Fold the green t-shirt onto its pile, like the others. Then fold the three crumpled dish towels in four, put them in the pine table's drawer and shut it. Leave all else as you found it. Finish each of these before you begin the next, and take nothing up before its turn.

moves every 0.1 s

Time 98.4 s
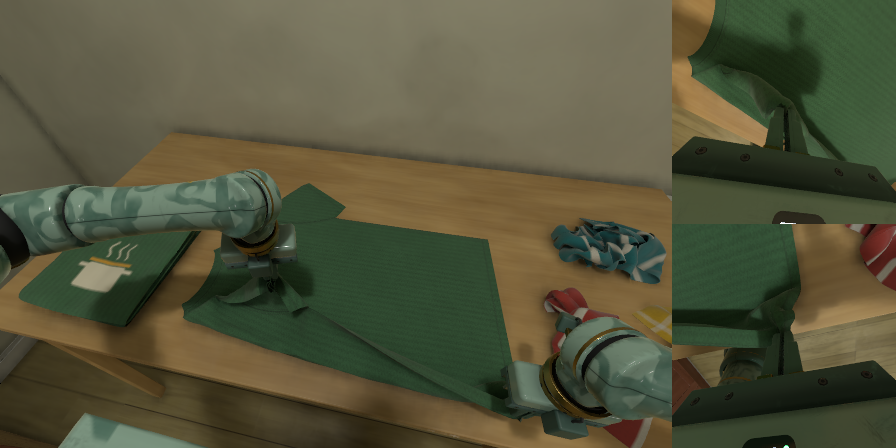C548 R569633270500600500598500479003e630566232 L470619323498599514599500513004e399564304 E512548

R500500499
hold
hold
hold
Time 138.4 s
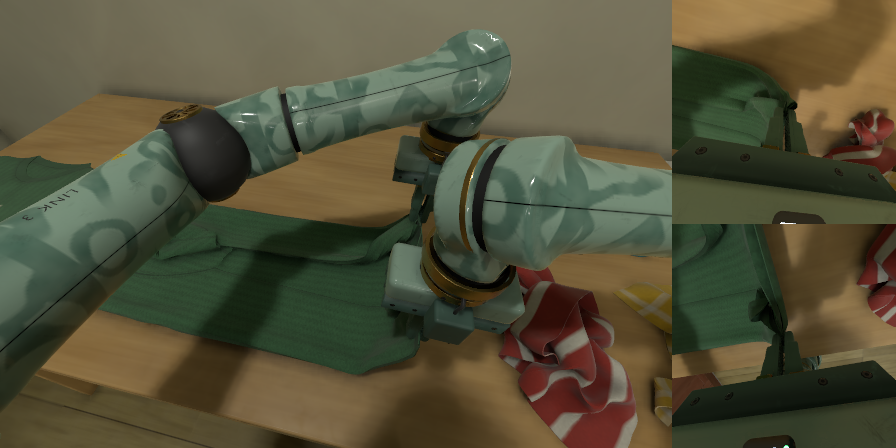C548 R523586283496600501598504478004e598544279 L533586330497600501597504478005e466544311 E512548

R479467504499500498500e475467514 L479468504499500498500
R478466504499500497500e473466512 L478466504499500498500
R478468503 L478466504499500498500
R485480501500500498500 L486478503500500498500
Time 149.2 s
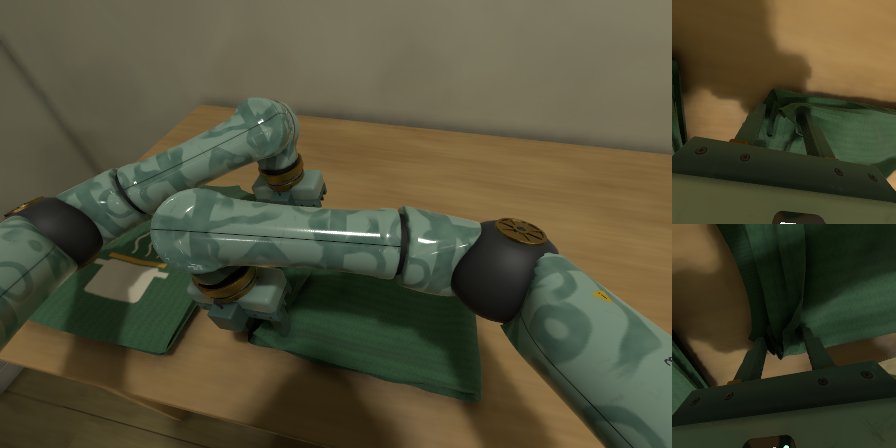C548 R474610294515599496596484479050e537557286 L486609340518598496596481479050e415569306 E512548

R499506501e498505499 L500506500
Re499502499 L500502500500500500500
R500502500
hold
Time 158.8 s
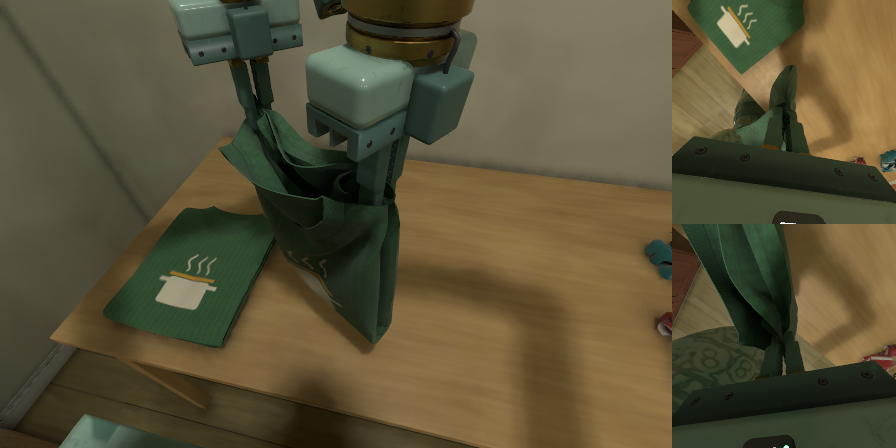C548 R509548297500600500573500568006e579504283 L477548332500600500588500548007e411500302 E512548

R506499498500487500500 L490498482499492500500
R506499498500487499500 L490499482499492500500
R505499498500486500500 L491499481500492500500
R504499498500486500500 L491498480500493500500
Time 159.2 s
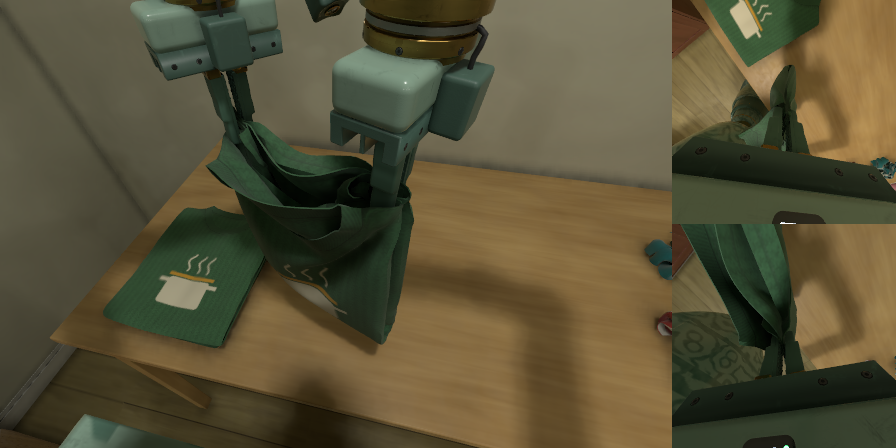C548 R512548297500600500556500583006e581507283 L472548324501600500581499559007e405498298 E512548

R505499498500487500500 L491498480499493500500
R505499499500487500500e503509503 L492499479499493500500
R504499499500487500500 L493500479500494501500
R502500499500489499500 L494499481500495501500
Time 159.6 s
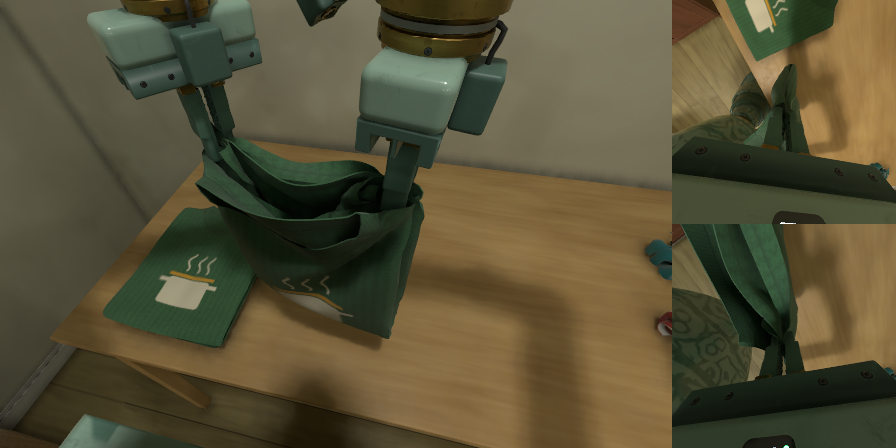C548 R513548296500600500539500592006e583510284 L469548315500600500575500566007e400496293 E512548

R501499499500494499500 L496499489
R500499499500498500500
hold
hold
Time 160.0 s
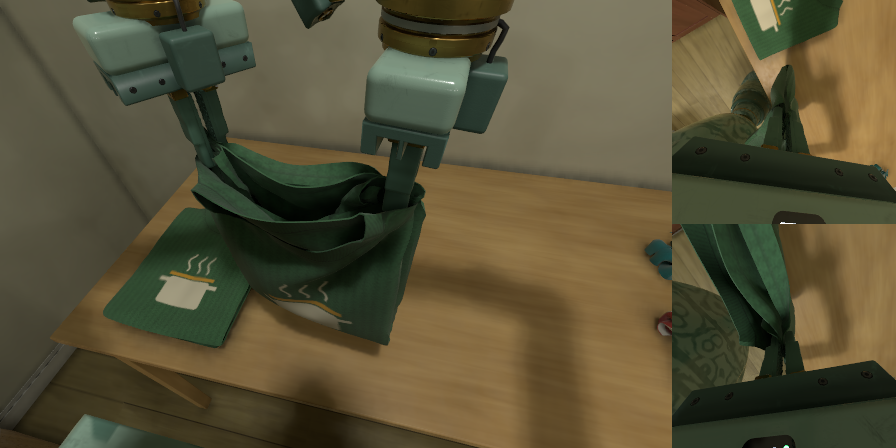C548 R514548296500600500535500594006e583510284 L468547314500600500574500567007e399496292 E512548

L500499499
hold
L500499499500499500500
L500499499
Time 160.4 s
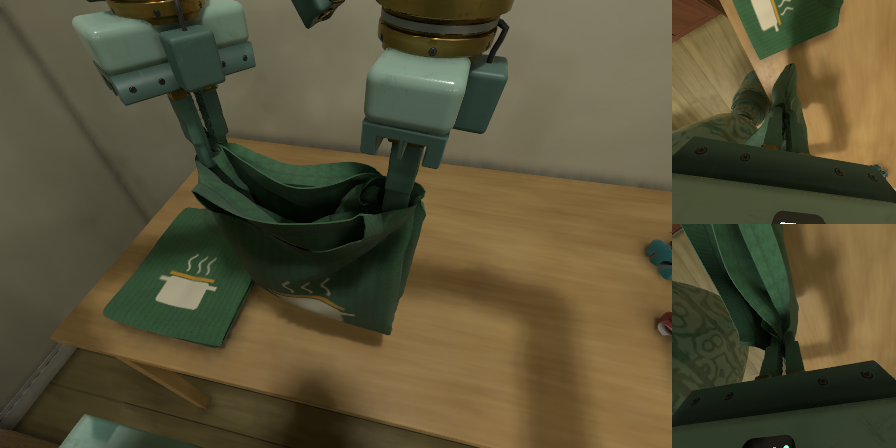C548 R514548296500600500535500594006e583510284 L468547314500600500574500567007e399496292 E512548

hold
R500499499
hold
hold
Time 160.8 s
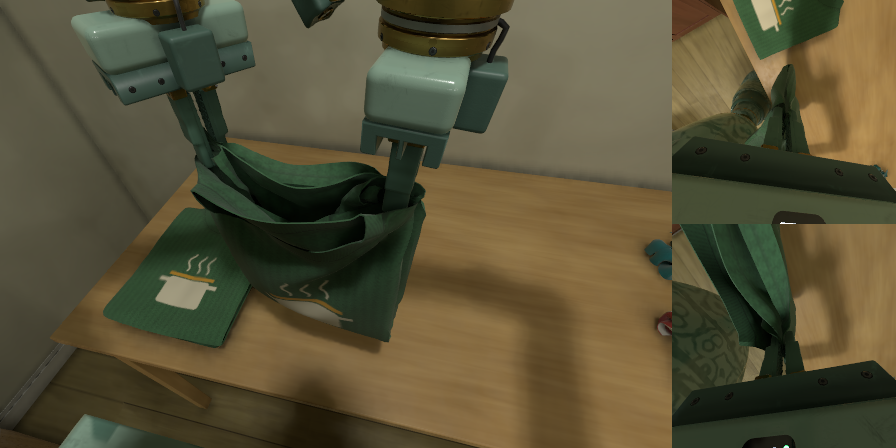C548 R514547296500600500535500593006e583510284 L468547313500600500574500567007e399496292 E512548

hold
hold
hold
hold
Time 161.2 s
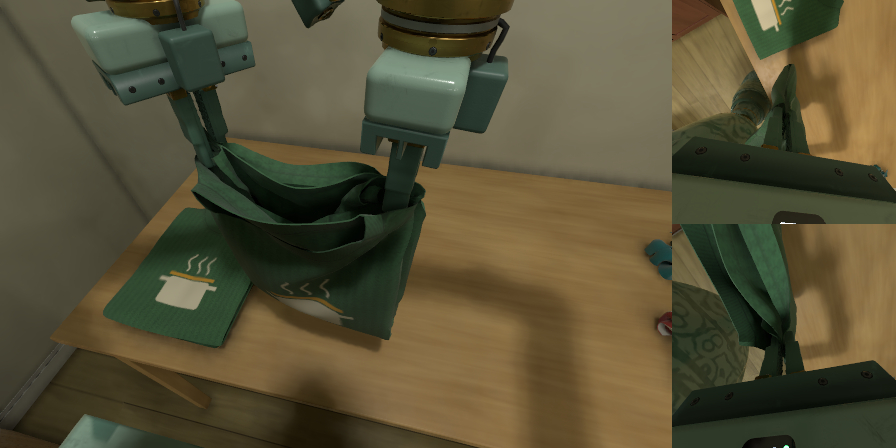C548 R514547296500600500535500593006e583510284 L468547313500600500574500567007e399496292 E512548

hold
hold
hold
hold
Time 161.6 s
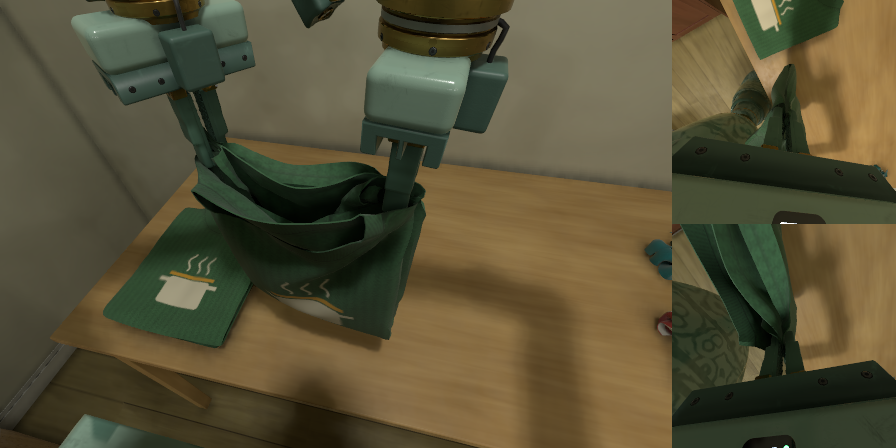C548 R514547296500600500535500593006e583510284 L468547313500600500574500567007e399496292 E512548

hold
hold
hold
B500502501
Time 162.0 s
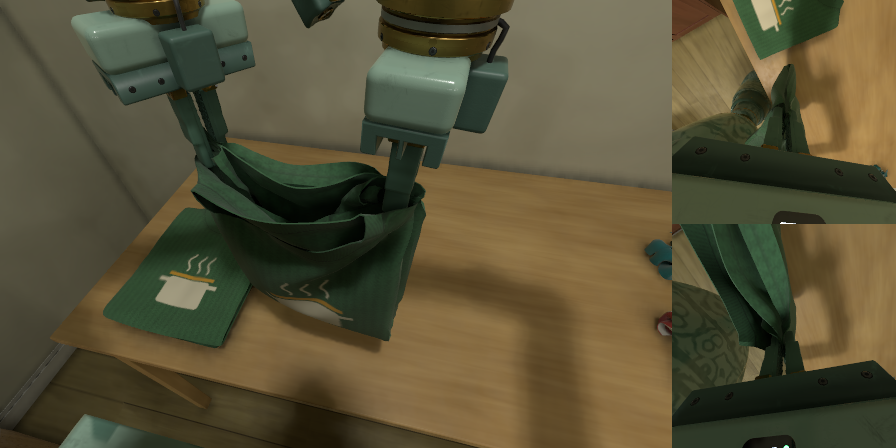C548 R513547296500600500535500593006e583510284 L468547313500600500574500567007e399496292 E512548

B501507502
B502516504
B502525507
L496500501500500499500 B502534510
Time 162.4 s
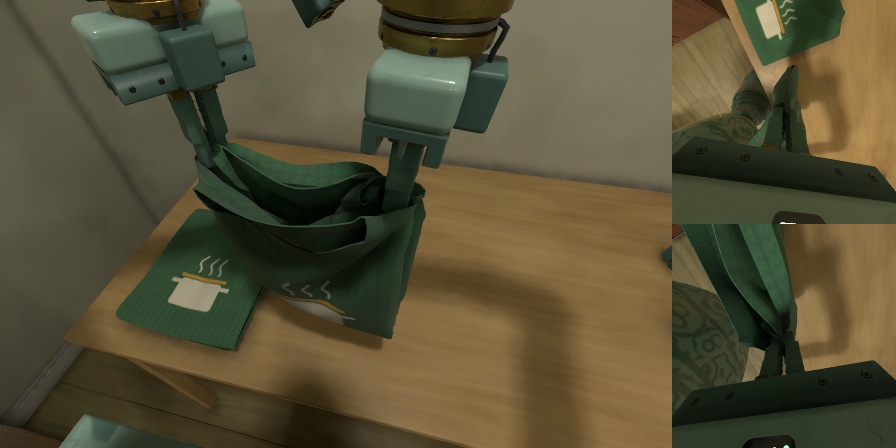C548 R513547296500600500535500594006e584510283 L468547313500600500574500567007e400496292 E512548

B503542512
L498499499 B504548514
B505551515
B505554516
